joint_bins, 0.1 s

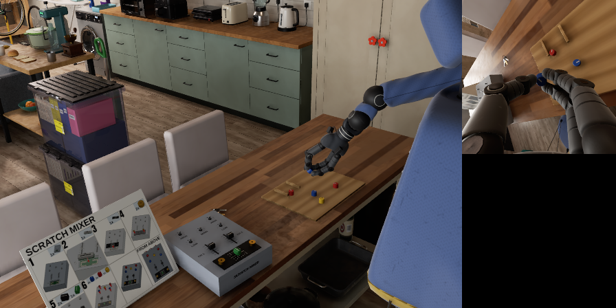R joints 90 80 -107 127 -38 -18 -107, 684 -378 169, 55 30 -78, -43 -70 -57, 8, tips 0 -15 176, 15 15 177, -15 16 178. Torso joints 875. Base. Camera -264 1044 1087, 62 -64 -45, -74 -68 -5

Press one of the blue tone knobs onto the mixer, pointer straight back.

128 126 116 128 157 128 123 0 128 128 128 128 128 128 128 128 128 128 128 128 128
